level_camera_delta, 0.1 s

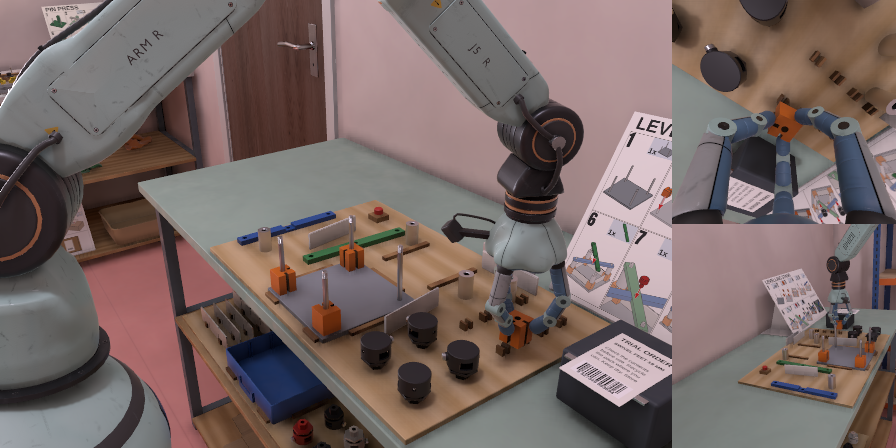R 221 452 660, 0 100 0, 76 0 65, 28, tips 0 -20 146, 21 11 147, -21 11 147. Base. Camera 517, -1 42 91, 100 3 0

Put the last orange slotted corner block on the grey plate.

R475478524500535500485t500504498i490497496m511495496
